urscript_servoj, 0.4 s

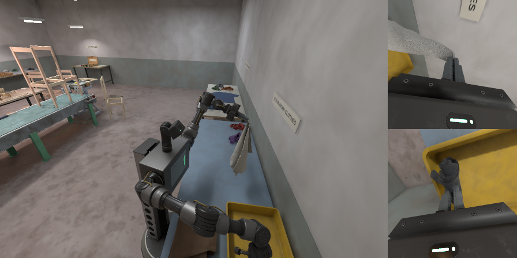R joints 105 14 -133 53 -67 32 -64, 677 -298 178, 1 -4 -100, -23 97 -4, 7. L joints 169 44 -107 117 -77 0 72, 486 294 711, 95 -1 -31, 31 0 95, 3. Torso joints 752. Base. Camera 532 -716 1180, -33 80 -50, 92 39 2
servoj([1.8296, 0.2483, -2.3229, 0.9216, -1.1720, 0.5670, -1.1130]) # right
rq_move(238) # right
servoj([2.9549, 0.7679, -1.8684, 2.0345, -1.3366, -0.0035, 1.2527]) # left
rq_move(249) # left
set_torso([0.752])
set_base([0.000, 0.000, 0.0000])

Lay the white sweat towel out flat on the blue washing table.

servoj([1.7204, 0.2286, -2.2795, 0.8669, -1.1649, 0.4510, -1.1290]) # right
rq_move(243) # right
servoj([2.9555, 0.7677, -1.8681, 2.0312, -1.3368, -0.0022, 1.2514]) # left
rq_move(252) # left
set_torso([0.751])
set_base([0.000, 0.000, 0.0004])
